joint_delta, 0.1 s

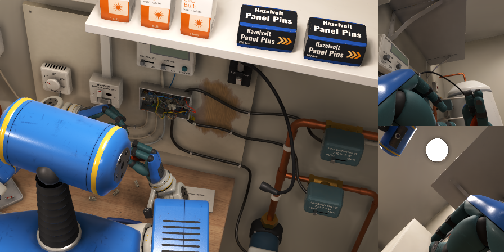R joints 9 -1 -2 85 149 -79 -101, 483 -48 318, 16 91 37, -6 -37 93, 0, tips 15 39 123, 18 51 125, 6 44 66. L joints 47 18 -28 57 140 -83 -59, 544 -40 297, -56 -76 -33, -26 53 -81, 10, tips 15 -29 124, 15 -65 125, 6 -43 74. Torso joints 752. Camera -590 -215 1515, 70 0 -71, 6 -100 6

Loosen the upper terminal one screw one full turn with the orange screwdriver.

R500500500501500500501500t501502500i500499500m500500501 L483490494528488523500499t500500500i500500500m500500500
